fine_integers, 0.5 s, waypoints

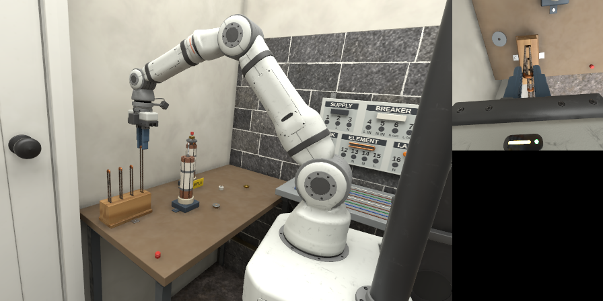R 664 -31 252, -1 0 -100, -99 17 1, 17. Base. Camera 42 585 450, 42 -88 -23, -89 -45 9
66365,-3055,25230,20211,-24019,-108,1684,0,0,0

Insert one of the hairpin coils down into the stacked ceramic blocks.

64833,-7330,35434,20175,-24165,-61,1095,0,-2,0
